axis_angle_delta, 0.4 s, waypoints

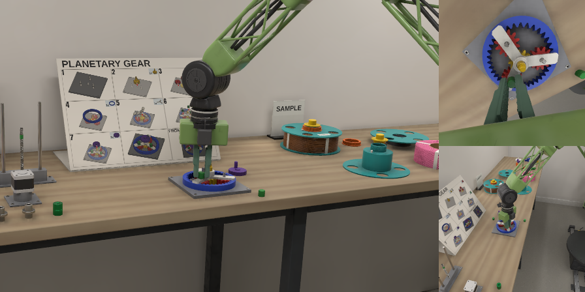R 902 116 29, 0 0 -100, -76 -66 0, 15. Base. Camera -38 1381 521, 56 -79 -25, -81 -59 6

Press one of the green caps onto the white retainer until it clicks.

position: 0.0 0.0 -1.4; gripper: 0.0
base: 0.0 0.0 0.0
